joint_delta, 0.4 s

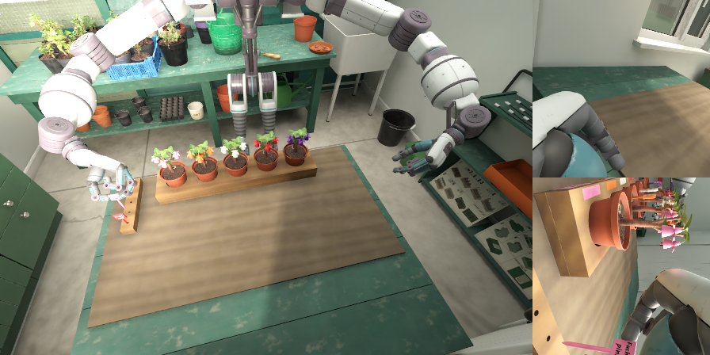R joints 51 63 -46 79 128 -47 -134, 777 -451 129, 79 14 -60, -14 99 4, 12, tips 24 35 133, 26 80 135, 9 55 79. L joints 68 63 -74 59 147 -65 -33, 690 486 111, -26 -71 -65, -94 34 0, 21, tips 21 -29 154, 22 -87 155, 9 -54 93. Torso joints 558. Base. Camera 1236 -17 733, -64 4 -76, 8 100 -1

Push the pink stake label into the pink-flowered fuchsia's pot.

R504582503655481554603488t500507498i501492497m500501499 L501500500501500500501499t500500500i500500500m500500500 B500500500
